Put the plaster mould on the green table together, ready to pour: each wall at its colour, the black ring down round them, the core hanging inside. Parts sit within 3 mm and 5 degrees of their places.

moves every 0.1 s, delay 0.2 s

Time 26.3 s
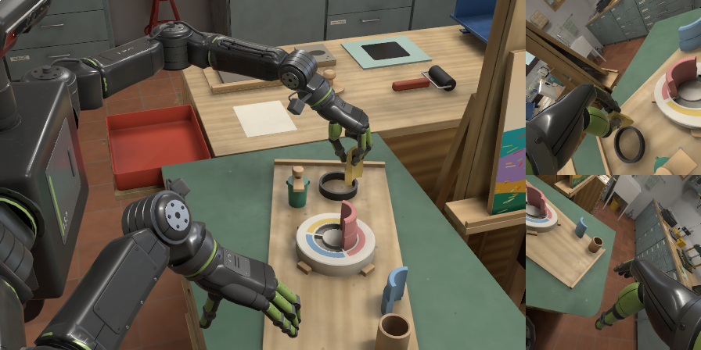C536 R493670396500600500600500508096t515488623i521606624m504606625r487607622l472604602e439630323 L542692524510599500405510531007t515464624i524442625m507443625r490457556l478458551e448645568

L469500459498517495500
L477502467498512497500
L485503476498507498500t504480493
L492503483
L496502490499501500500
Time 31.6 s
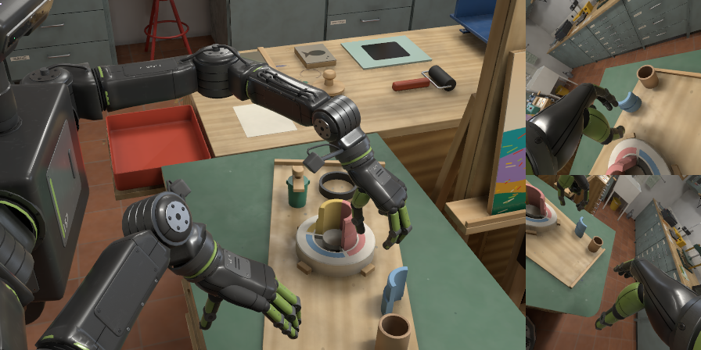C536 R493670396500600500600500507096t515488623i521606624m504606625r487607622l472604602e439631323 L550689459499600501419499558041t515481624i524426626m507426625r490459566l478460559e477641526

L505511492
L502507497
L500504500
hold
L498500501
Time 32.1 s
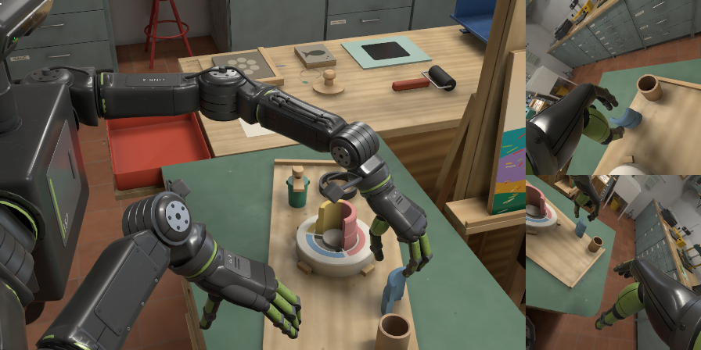C536 R493670396500600500600500508096t515488623i521606624m504606625r487607622l472604602e440630323 L556695450500600501418499557041t515481624i524426626m507426625r490460566l479461560e479645513

hold
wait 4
L499499502
hold
hold
hold
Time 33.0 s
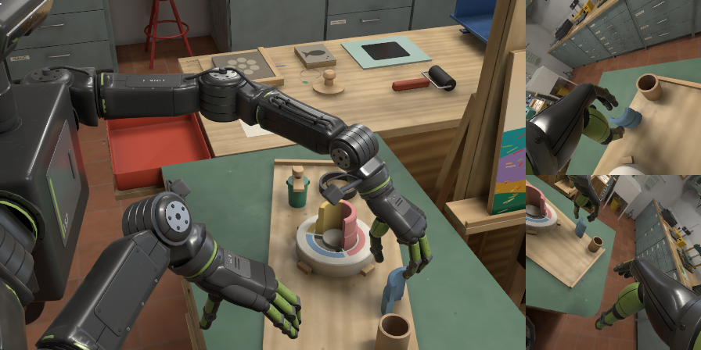C536 R493670396500600500600500507096t515488623i521606624m504606625r487607622l472604602e439630323 L556696450500600501418500557041t515481624i524426626m507426625r490460566l479461560e479645514

L499505502t500495500i500506500m500504500
L499512503500500501500
L499518503i500506500m500504500
L499519502t500496500i500506499m500504500
L499515501i500506500m500504500
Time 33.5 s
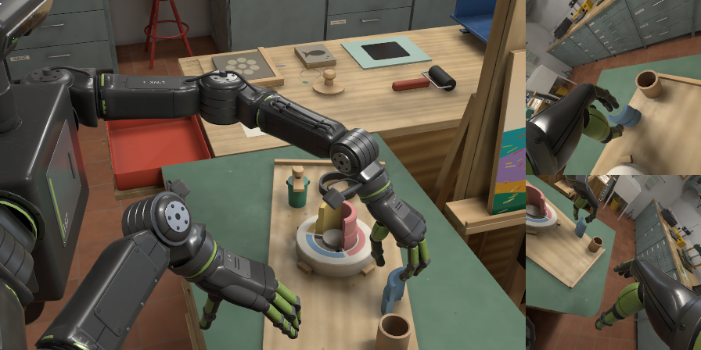C536 R493670396500600500600500507096t515488623i521606624m504606625r487607622l472604602e439630323 L556699451499600501418499557032t515477624i524431626m507429625r490460566l479461560e479647513

L499509501t500496500i500505500m500504500
L498504501t500496500i500504500m500504500
L498501501t500496500i500505500m500504500
Lt500496500i500505500m500504500
Lt500496500i500505500m500505500
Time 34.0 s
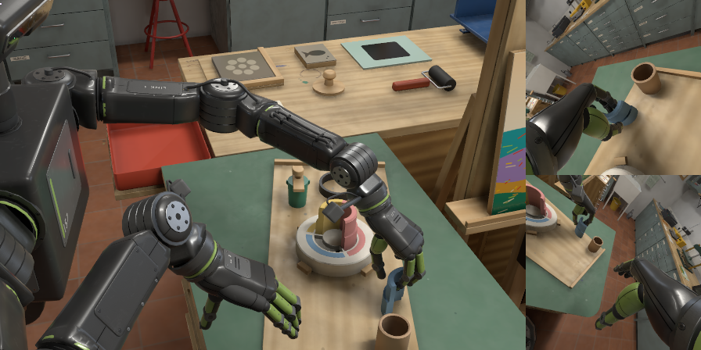C536 R493670396500600500600500508096t515488623i521606624m504606625r487607622l472604602e439630323 L556706451499600501418499557018t515471624i524439625m507436625r490460566l479461560e479651513

Lt500496500i500506500m500505500
Lt500496500i500501500m500505500
Lt500497499i499503499m500501499
Lt501488496i498506497m499504497r500499498l500500498
L499498501t502481493i498510496m499507496r500500497
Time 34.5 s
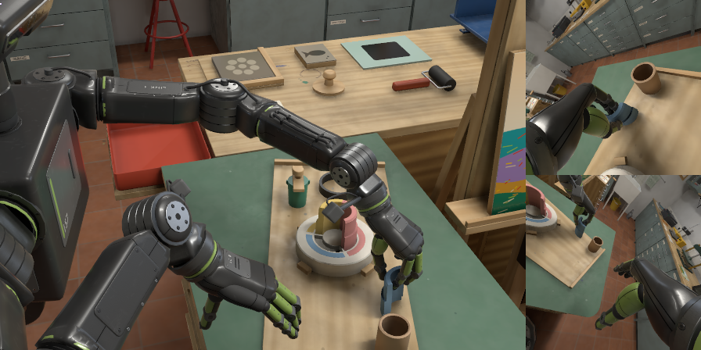C536 R493670396500600500600500508096t515488623i521606624m504606625r487607622l472604602e439630323 L556706451499600501418499557011t515468625i524444626m507441626r490460566l479461560e479651513

L499495501t503480492i498511495m499508496r500500497l501500497
L499491501m500509497r500500497e501494498
L498487501t502481493r500500497l501499497e501490500
L498484501m499509496r500500497
L498483501r500500497l500500498
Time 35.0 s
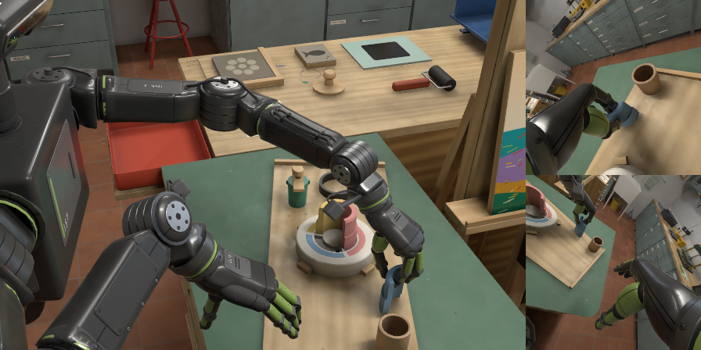C536 R494670396500600500600500508096t515488623i521606624m504606625r487607622l472604602e439630323 L556704451499600501418499557008t515465623i524444625m507442625r490460562l479461556e479650513

L499483501r500500497l500500498
L499488501
L499493501
Lt503481493r499499498l500499499
hold
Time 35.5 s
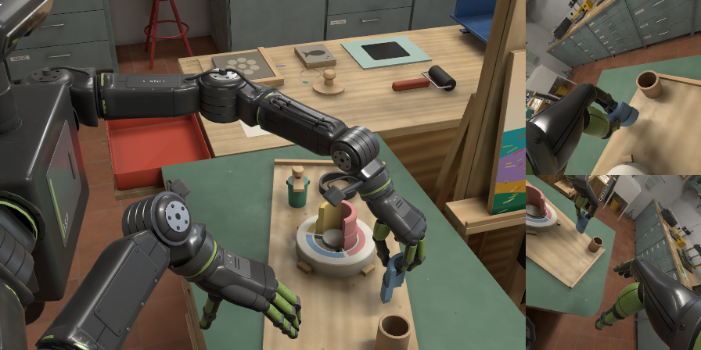C536 R493670396500600500600500507096t515488623i521606624m504606625r487607622l472604602e439631323 L556697451499600501418499557008t515466623i524445625m506442625r491460558l479460553e479646514

hold
L494495504499497500500r500498499l500499499
L489492508499494500500
L484491512498487499500
L481493514497481499500
L478493516496475499500
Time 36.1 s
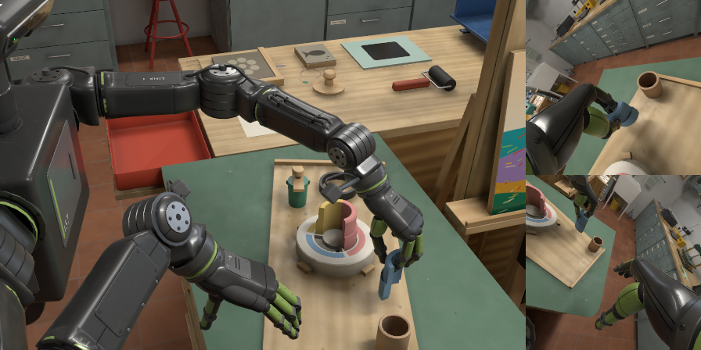C536 R494670396500600500600500508096t515488623i521606624m504606625r487607622l472604602e439631323 L554695453499600500414500551008t515466624i524444625m506442625r490458556l478458551e478643520

L477494517496471499500
L477495517496469498500
L477496516497469497500e497492508
L477496516497469497500
L478497517498469497500
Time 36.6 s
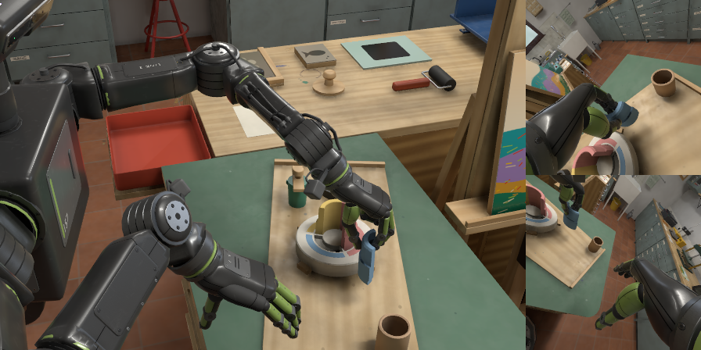C536 R493670396500600500600500508096t515488623i521606624m504606625r487607622l472604602e439631323 L544693460504600494401505509008t515466624i524444625m506442625r490458556l478458551e475640530

L478498517498469497500
L477499517499469497500
L477499518499469496500e503499491
L478500518500470496500
L481500517501474497500
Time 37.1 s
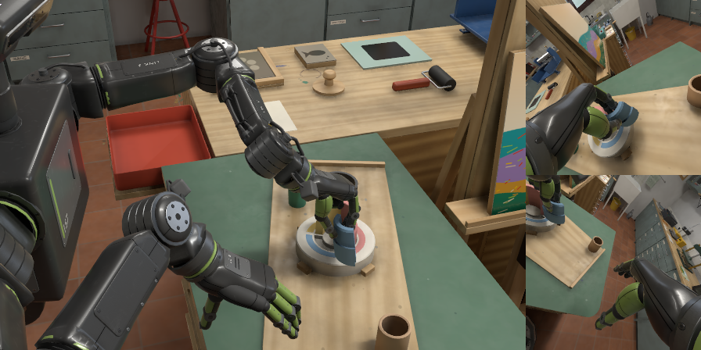C536 R493670396500600500600500507096t515488623i521606624m504606625r487607622l472604602e439631323 L531692470516599496415512449008t515466624i524444625m506442625r490458556l478458551e475639530

L484502515501480499500e502500494
L489503513500488500500e500494499
L492504511500494500500e499493502
L495504508e499495502
L498501505e500495499
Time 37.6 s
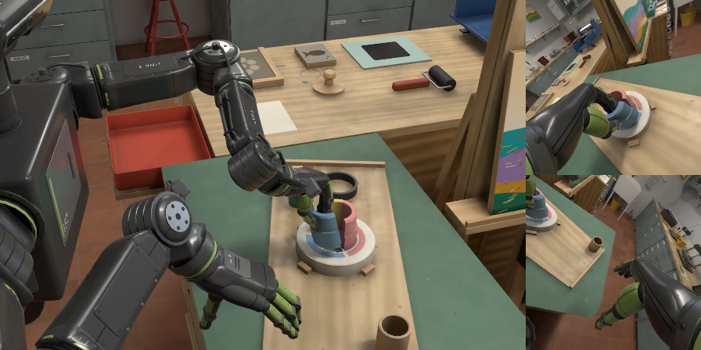C536 R494670396500600500600500508096t515488623i521606624m504606625r487607622l472604602e439630323 L524692477522598503438516423008t515466624i524444625m506442625r490458556l478458551e476638528

L500500503e500493498
Le500492497
hold
hold
L499499501500500500500
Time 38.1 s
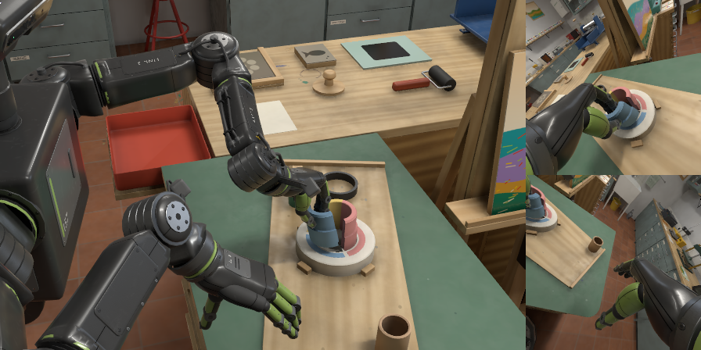C536 R493671396500600500600500508096t515488623i521606624m504606625r487607622l472604602e439631323 L523694479521598504440516422008t515466624i524444625m506442625r490458556l478458551e475634528

L499499501
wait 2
L502500504
L506501506
L507502507
L505503506500499500500
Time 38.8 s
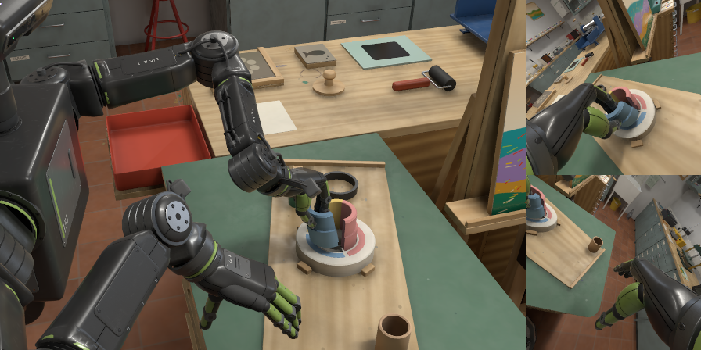C536 R493670396500600500600500508096t515488623i521606624m504606625r487607622l472604602e439631323 L524694480521598504440516422008t515466624i524444625m506442625r490458556l478458551e475635529

L502504504
L500504502
L499503501
L499502501500501499500
L497501502500505500500t502481494
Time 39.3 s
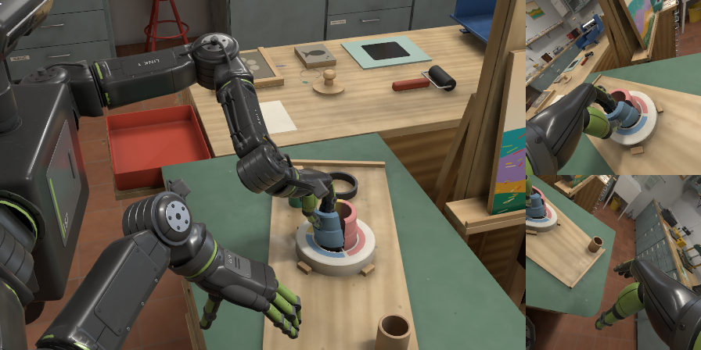C536 R493670396500600500600500508096t515488623i521606624m504606625r487607622l472604602e439631323 L526697482521598504441516421008t515466624i524444625m506442625r490458556l478458551e475636529

L494500504500508500500
L495499504499508501500
L499499503499506503500
L503500502500504506500
L504501502500501507500e501497497
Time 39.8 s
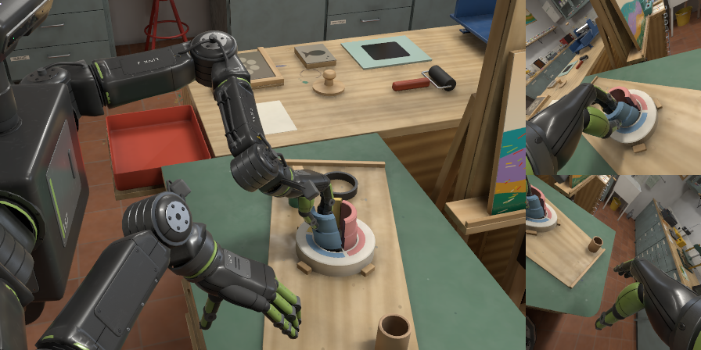C536 R493670396500600500600500507096t515488623i521606624m504606625r487607622l472604602e439631323 L525698482521598502433515427008t515466624i524445625m506442625r490458556l478458551e474636533

L505502501500499508500e502496494
L506502501499499508500
L506502501499498508500
L505501501500497506500
L503501501500497504500
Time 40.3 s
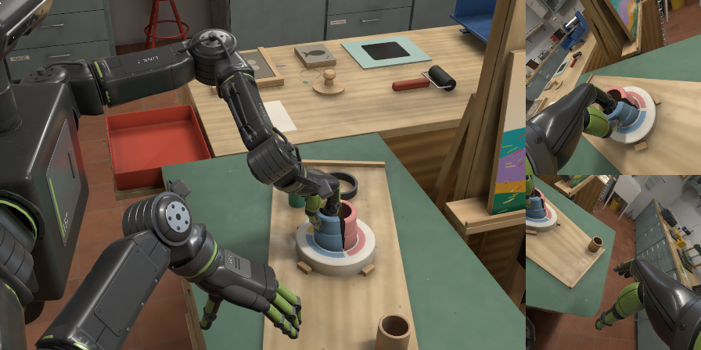C536 R494670396500600500600500507096t515488623i521606624m504606625r487607622l472604602e439630323 L528699483508600500430506428008t515466624i524444625m506442625r490458556l478458551e474635532

L501501500
hold
L499500501
hold
hold
